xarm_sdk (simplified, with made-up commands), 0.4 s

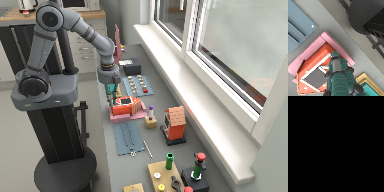R 182 365 910, 0 0 -100, 0 -100 0, 14. Camera 1037 318 1557, -79 20 -58, 24 97 1
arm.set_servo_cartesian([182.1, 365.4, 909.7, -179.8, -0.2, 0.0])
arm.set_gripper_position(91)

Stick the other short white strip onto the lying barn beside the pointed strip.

arm.set_servo_cartesian([182.1, 365.4, 907.4, -179.8, -0.2, 0.0])
arm.set_gripper_position(79)
